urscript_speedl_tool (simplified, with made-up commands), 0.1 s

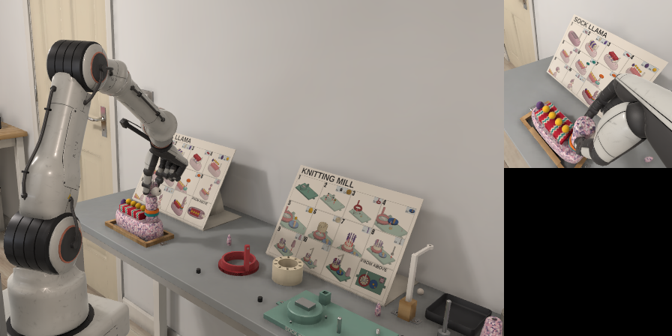R -300 551 1606, -32 94 10, 37 3 93, 22, tips 21 36 176, 22 94 177, 9 64 90, -15 61 80, -31 60 72. Base. Camera 1552, 1 29 96, 100 -3 0

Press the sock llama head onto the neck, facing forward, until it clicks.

speedl(in_tool([0.001, 0.003, 0.035, 0.05, 0.04, 0.02]), a=5)
rq_move(242)
set_thumb([0.000, 0.000, 0.000])
set_index([0.000, 0.000, 0.000])
set_middle([0.000, 0.000, -0.014])
set_ring([0.004, 0.008, -0.013])
set_little([0.000, 0.000, 0.000])
set_base([0.000, 0.000, 0.00])
